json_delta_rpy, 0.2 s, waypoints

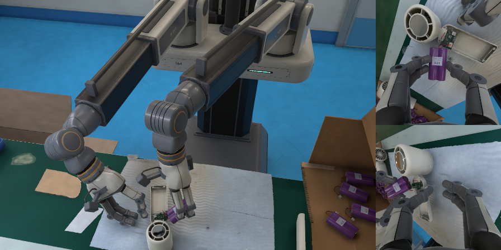R 737 -148 784, 12 61 -78, 13 -79 -60, 17, tips 0 -18 146, 12 15 147, -12 16 147. L 718 -45 825, 14 11 -98, -82 -54 -18, 28, tips 0 22 145, 12 -21 146, -12 -25 146. Camera 1151 61 1503, -72 -14 -68, -18 98 -1

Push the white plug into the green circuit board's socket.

{"right": {"position": {"x": 0.7, "y": -5.4, "z": 3.5}, "grip": 0.12, "thumb": {"thumb_x": 0.0, "thumb_y": 1.4, "thumb_z": -0.1}, "index": {"index_x": 0.0, "index_y": 0.2, "index_z": 0.1}, "middle": {"middle_x": 0.0, "middle_y": 0.3, "middle_z": 0.0}}, "left": {"position": {"x": -10.0, "y": 0.9, "z": 1.6}, "rotation": {"roll": -4.4, "pitch": -4.2, "yaw": 4.2}, "grip": 0.10, "thumb": {"thumb_x": 0.0, "thumb_y": -11.7, "thumb_z": -4.0}, "index": {"index_x": 0.0, "index_y": 4.8, "index_z": -1.1}, "middle": {"middle_x": 0.0, "middle_y": 12.9, "middle_z": -3.4}}}
